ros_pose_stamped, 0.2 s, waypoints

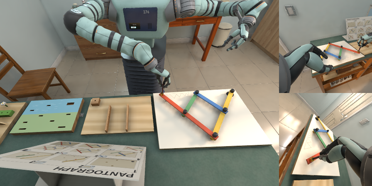R 431 155 918, 12 8 -99, 26 96 11, 0, tips 13 30 105, 19 39 104, 6 46 106. L 248 450 1030, 16 -62 -77, -97 -25 0, 16, tips 13 -20 105, 13 -60 106, 5 -37 62. Base. Camera 887 139 1380, -64 -15 -75, -16 99 -7
right_pose: {position: {x: 0.4311, y: 0.1552, z: 0.9183}, orientation: {x: 0.133, y: 0.989, z: 0.047, w: 0.053}}
right_gripper: {position: 0.0000}
right_thumb: {thumb_x: 0.0129, thumb_y: 0.0305, thumb_z: 0.1047}
right_index: {index_x: 0.0189, index_y: 0.0388, index_z: 0.1044}
right_middle: {middle_x: 0.0057, middle_y: 0.0459, middle_z: 0.1058}
left_pose: {position: {x: 0.2479, y: 0.4495, z: 1.0298}, orientation: {x: 0.741, y: -0.577, z: 0.271, w: 0.208}}
left_gripper: {position: 0.0156}
left_thumb: {thumb_x: 0.0126, thumb_y: -0.0199, thumb_z: 0.1046}
left_index: {index_x: 0.0127, index_y: -0.0595, index_z: 0.1056}
left_middle: {middle_x: 0.0055, middle_y: -0.0366, middle_z: 0.0622}
base: {forward: 0.0000, left: 0.0000, turn_left: 0.000}

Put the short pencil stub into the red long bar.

right_pose: {position: {x: 0.4315, y: 0.1550, z: 0.9166}, orientation: {x: 0.132, y: 0.988, z: 0.048, w: 0.057}}
right_thumb: {thumb_x: 0.0129, thumb_y: 0.0325, thumb_z: 0.1042}
right_index: {index_x: 0.0196, index_y: 0.0419, index_z: 0.1051}
right_middle: {middle_x: 0.0056, middle_y: 0.0439, middle_z: 0.1048}
left_pose: {position: {x: 0.2480, y: 0.4494, z: 1.0299}, orientation: {x: 0.742, y: -0.577, z: 0.271, w: 0.208}}
left_gripper: {position: 0.0158}
left_thumb: {thumb_x: 0.0130, thumb_y: -0.0197, thumb_z: 0.1046}
left_index: {index_x: 0.0123, index_y: -0.0597, index_z: 0.1051}
left_middle: {middle_x: 0.0056, middle_y: -0.0367, middle_z: 0.0619}
